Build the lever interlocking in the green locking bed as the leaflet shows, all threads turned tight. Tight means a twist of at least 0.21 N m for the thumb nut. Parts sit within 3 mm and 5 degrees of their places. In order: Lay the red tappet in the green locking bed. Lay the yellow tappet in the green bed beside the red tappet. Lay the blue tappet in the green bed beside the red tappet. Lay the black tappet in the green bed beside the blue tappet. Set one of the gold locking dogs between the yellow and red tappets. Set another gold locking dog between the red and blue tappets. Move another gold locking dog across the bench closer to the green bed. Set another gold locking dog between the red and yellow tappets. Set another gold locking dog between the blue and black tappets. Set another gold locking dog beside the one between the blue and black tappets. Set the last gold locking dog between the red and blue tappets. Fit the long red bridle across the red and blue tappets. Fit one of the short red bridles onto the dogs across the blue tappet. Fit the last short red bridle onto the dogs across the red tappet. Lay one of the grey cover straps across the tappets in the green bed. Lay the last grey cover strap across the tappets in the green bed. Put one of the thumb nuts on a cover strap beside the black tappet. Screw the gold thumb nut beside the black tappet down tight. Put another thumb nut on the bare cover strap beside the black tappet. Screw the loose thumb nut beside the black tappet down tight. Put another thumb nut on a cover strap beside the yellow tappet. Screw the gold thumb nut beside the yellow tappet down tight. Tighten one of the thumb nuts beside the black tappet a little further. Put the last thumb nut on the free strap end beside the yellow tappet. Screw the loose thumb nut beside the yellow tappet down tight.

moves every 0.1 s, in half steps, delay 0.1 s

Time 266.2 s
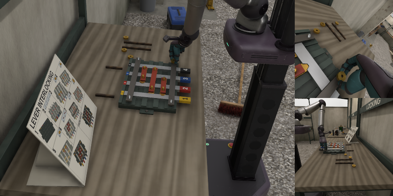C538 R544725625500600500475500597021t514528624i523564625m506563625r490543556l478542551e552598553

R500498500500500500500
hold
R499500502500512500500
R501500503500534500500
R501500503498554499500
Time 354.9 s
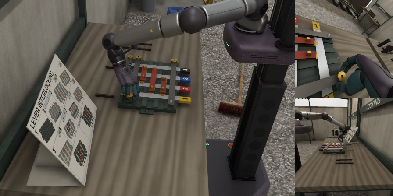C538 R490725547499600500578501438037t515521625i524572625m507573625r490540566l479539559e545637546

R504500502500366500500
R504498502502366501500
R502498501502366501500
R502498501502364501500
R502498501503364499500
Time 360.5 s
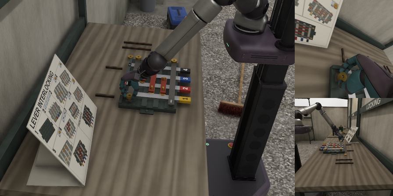C538 R490725547499600500416499555020t513529624i524562625m506566625r490543556l478542551e568602534

hold
R502496505500518500500
R502496505500546500500
R504496506500572500500t511523493
R505496504500586500500e467524514
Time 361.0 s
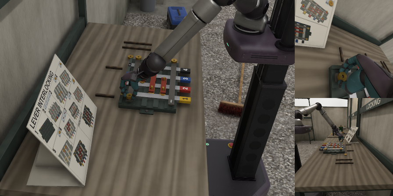C538 R490725547499600500428499570020t516528624i524562625m507565625r490543556l478542551e566603534

R504496502498576499500
hold
R504496502498524499500
hold
R505498502500504500500
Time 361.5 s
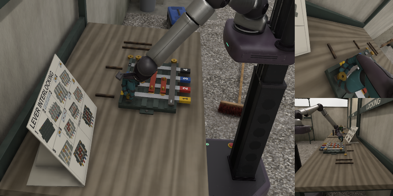C538 R490725547499600500455500589021t515529624i525563625m507566625r490543556l478542551e562606536

hold
R505498502500504500500
R505498504500524500500
R505498504500548500500t508523492i497489496
R505498504500568500500
R505498504500572500500
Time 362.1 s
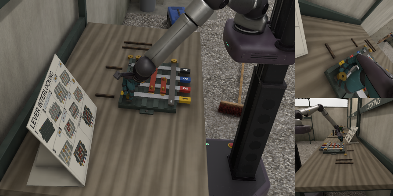C538 R490725547499600500469500595020t514529624i525563625m507566625r490543556l478542551e560609537

R505498502499554497500
R505496502t512524492
hold
R502498501500504500500
hold
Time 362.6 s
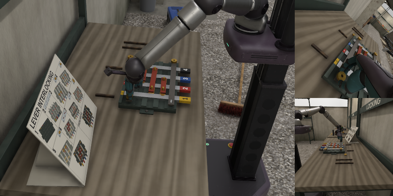C538 R491725547500600500497500600020t513529624i524564625m507564625r490543556l478542551e557613538

hold
R501498503499526502500
R501498503499550502500t513524492
R501498503500570500500
R504498502498572499500
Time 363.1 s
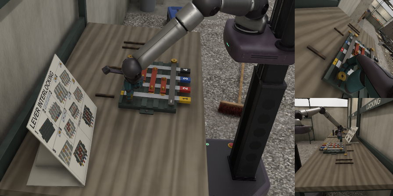C538 R490725547499600500518500598019t521529625i524562625m507565625r490543556l478542551e554617540

R506498501498554499500t503522492
Rt499519493m499486494
Rt494514495
hold
Rt493515495i498494498
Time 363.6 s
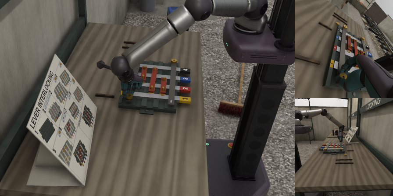C538 R489725548499600500540500592013t525534623i523559624m507565625r490543556l478542551e550621543

hold
Rt496508498i499497499m499493498
Rt501500500i501500500m500499500
Rt501498500i501502500m500502500
Rt500496500i500504500m500504500
Rt495490500i500508500m500508499r500499502l500499501
Rt491489500i499509500m499507499r500500504l500500503
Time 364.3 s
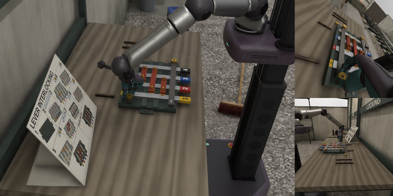C538 R490725547499600500541500591025t526528624i524567625m507570625r490543557l478542551e550621542

R502498501t489490500i499508500m499503500r500499504l500499503
Rt493496500i500504500r500497504l501498506
R501498503500476500500i500500501r500497504
R501498503500434500500t499501501m500499500r500499505
R501498503502396501500i500499500l500500502
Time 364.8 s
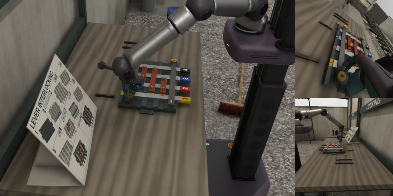C538 R490725547499600500535500594039t515520624i524573625m506573625r490540563l479539558e551620542

R504496502502374501500r500500502
R504496502502364501500r500500501e563424471
R504496502502362501500
R504498502502362501500
R504498500502362501500
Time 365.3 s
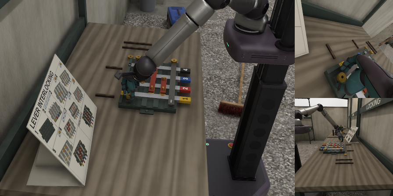C538 R490725548499600500441499581037t515521625i524573625m506573625r490540566l478539559e564604535

R505498498502360501500
R507498499503360499500
R509500500501362498500
R509498500501362498500e520582452
R508496501500386500500e501578470
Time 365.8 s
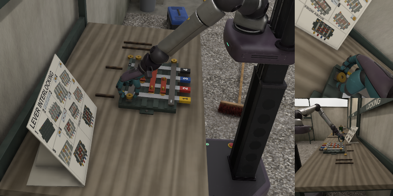C538 R490725547500600500400500505037t515521625i524573625m506573625r490540566l478539559e571605529

R505496502499426502500e493550486
hold
hold
hold
hold
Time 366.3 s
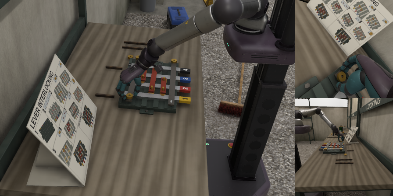C538 R490725547499600500407499464037t515521625i524573625m506573625r490540566l478539559e571615525

Rt500506500i500496500m500495500
hold
Rt500506499i500496500m500495500
Rt500506500i500496500m500495500
Rt500500499i500496500m500495500
Rt500499500i500496500m500498500
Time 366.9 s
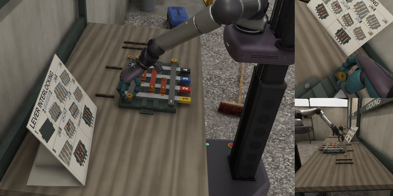C538 R490725547499600500407499464025t515527625i524568625m506567625r490540566l478539559e571615525

R502498501t500503499i500501500
Rt501512497i499498499m500496498r500500499l501500499
Rt502521495i499493498m500492497r500500497l501500497
Rt502524492i499489497m499489495
R502498501500506500500t502523493r500500497l501500497
R500498500500534500500r500500497
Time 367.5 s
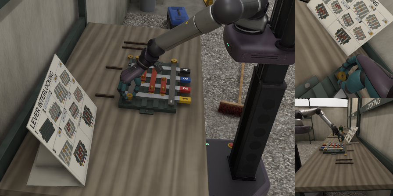C538 R490725547499600500407499464021t515529624i524565625m506565625r490540563l479539557e571615525

R500498500498570499500t502520494i498491498m500491497r500500497l500500498
R502498501498596499500t503523492i498490497m500490496r500500497l500500498
R499498502500608500500t505523492i498491497r500500497l500500498
R499498502500612500500t509523493l500501498
R501496503500608500500t512523493r500501498l500501498e454452558
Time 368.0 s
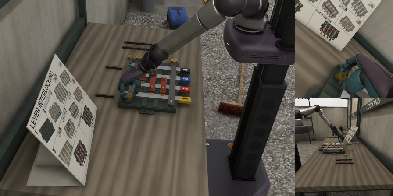C538 R490725547500600499401500516020t507529623i524563624m506565625r491540559l479540553e570604530

R504496502500578500500t515523493
R503496497500544500500t517523493m500493498l500501499
Rt517522493i498490497r499501499
hold
Rt518522493r499501499l500501499
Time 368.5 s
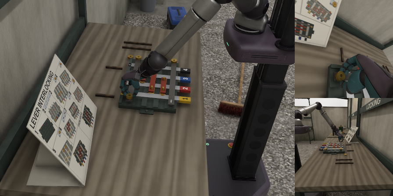C538 R491725548500600500417499555017t507531623i523564625m506561624r490541557l478541551e566601535

hold
R498496495498522499500
R497498497498558499500r500502500
R497498497498572499500
R499498497500556500500
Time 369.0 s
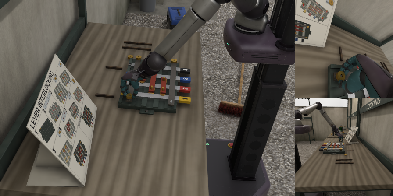C538 R491725548500600500427500568019t511529624i523565625m506563625r490543556l478542551e564602537

Rt516524491m499491496
hold
hold
hold
Rt513517495i498491497m500494498
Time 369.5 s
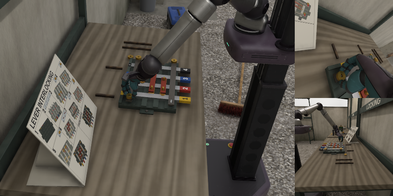C538 R491725547500600501440500580018t509531623i524565625m505563625r490543556l478542551e563603537

Rt505505499i499497499m500498499
Rt500499500i500501500m500501500
R498498499497502501500t500497500i500503500m500503500
Rt501495500i500505500m500505500
Rt505489500i500510500m501511500r500498503l500498503
Rt507490500i500506500m501511500r500499503
Rt505495500m501506500r500498506l501498506
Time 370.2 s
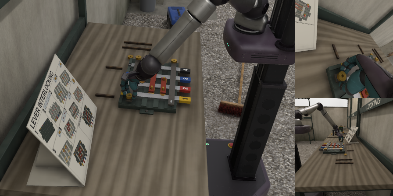C538 R490725547500600500441500580037t511521624i524574625m505572625r490542558l478541552e563603537

R503494503m501500500r500499503l501500504
R502474505t500501501r500500502l501500502
R503456517t500501501r500500502l500500502
R508454556500496500500
R512468600500492500500r500500502
